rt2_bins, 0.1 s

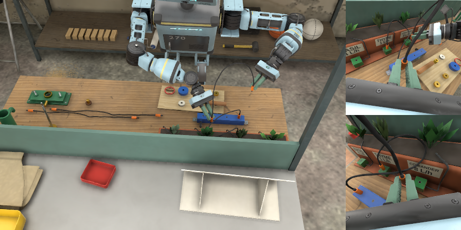R 657 152 110, 70 50 -51, 58 -81 0, 12. L 516 353 195, 63 -60 -49, -69 -72 0, 12. Base. Camera 1728 70 1398, -64 -6 -77, -9 100 -1

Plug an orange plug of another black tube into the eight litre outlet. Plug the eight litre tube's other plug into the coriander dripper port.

0 128 128 128 128 128 128 254 128 128 128 128 128 128 254 128 128 128
